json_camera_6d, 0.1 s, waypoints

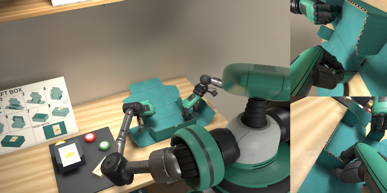R 240 119 1508, 10 87 48, -92 26 -28, 0, tips 18 42 124, 22 54 125, 4 54 125, -12 45 120, -28 50 109. L -2 101 1490, -21 32 92, -92 24 -30, 0, tips 14 -40 123, 21 -52 125, 4 -52 125, -12 -52 122, -26 -50 109. Base. Camera 1912, -4 -79 -61
{"right": {"position": [0.240, 0.119, 1.508], "rotation": [0.373, 0.413, -0.831, -0.922, 0.264, -0.283], "gripper": 0.000, "thumb": [0.018, 0.042, 0.124], "index": [0.022, 0.054, 0.125], "middle": [0.004, 0.054, 0.125], "ring": [-0.012, 0.045, 0.120], "little": [-0.028, 0.050, 0.109]}, "left": {"position": [-0.002, 0.101, 1.490], "rotation": [0.317, 0.918, -0.239, -0.924, 0.242, -0.297], "gripper": 0.000, "thumb": [0.014, -0.040, 0.123], "index": [0.021, -0.052, 0.125], "middle": [0.004, -0.052, 0.125], "ring": [-0.012, -0.052, 0.122], "little": [-0.026, -0.050, 0.109]}, "base": [0.000, 0.000, 0.000]}

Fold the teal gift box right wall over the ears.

{"right": {"position": [0.240, 0.122, 1.511], "rotation": [0.375, 0.415, -0.829, -0.921, 0.270, -0.281], "gripper": 0.000, "thumb": [0.018, 0.069, 0.111], "index": [0.020, 0.043, 0.120], "middle": [0.005, 0.040, 0.118], "ring": [-0.012, 0.044, 0.120], "little": [-0.028, 0.050, 0.109]}, "left": {"position": [0.000, 0.108, 1.489], "rotation": [0.297, 0.934, -0.200, -0.926, 0.230, -0.299], "gripper": 0.000, "thumb": [0.016, -0.068, 0.110], "index": [0.020, -0.036, 0.118], "middle": [0.004, -0.045, 0.120], "ring": [-0.012, -0.046, 0.119], "little": [-0.027, -0.050, 0.109]}, "base": [0.000, -0.001, 0.000]}
